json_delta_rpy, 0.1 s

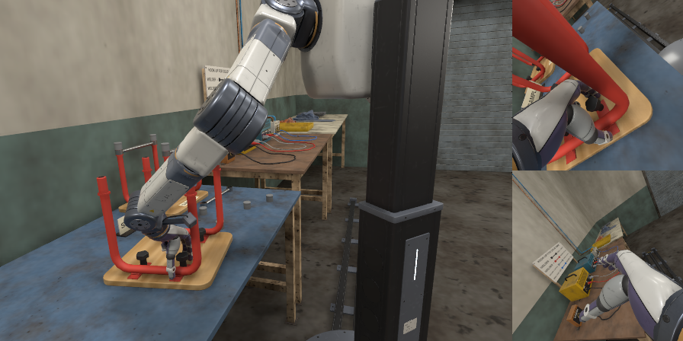R 570 -232 1261, 85 46 -25, 49 -86 11, 96, tips 15 -12 123, 21 106 124, 4 106 125, -13 107 122, -28 104 102. L 148 497 760, 0 0 -100, -79 62 0, 73, tips 15 -3 125, 24 -91 126, 6 -91 126, -10 -40 66, -21 -39 59. Base. Camera -619 613 1201, 88 -40 -25, -43 -90 -4

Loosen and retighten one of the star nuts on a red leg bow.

{"left": {"grip": 0.68}}
